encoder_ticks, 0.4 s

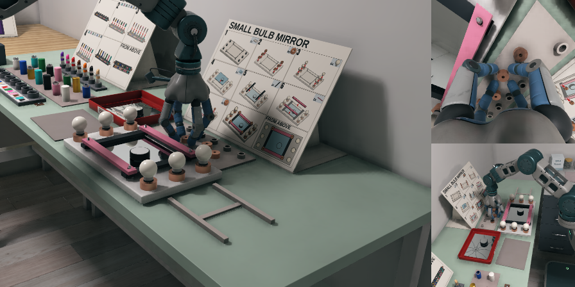R joints -37 58 51 77 0 51 -11, 632 -71 24, -1 0 -100, 98 -18 -1, 35, tips 0 -27 158, 27 0 157, 0 27 157, -27 0 157. Torso joints 589. Camera -69 -1047 501, 58 72 -38, 79 -62 4
1627,2709,2633,2929,2050,2634,1922,35,0,-27,158,27,0,157,0,27,157,-27,0,157,589

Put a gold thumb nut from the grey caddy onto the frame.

1628,2709,2636,2929,2050,2631,1922,26,0,-22,158,23,0,157,0,23,157,-22,0,157,589
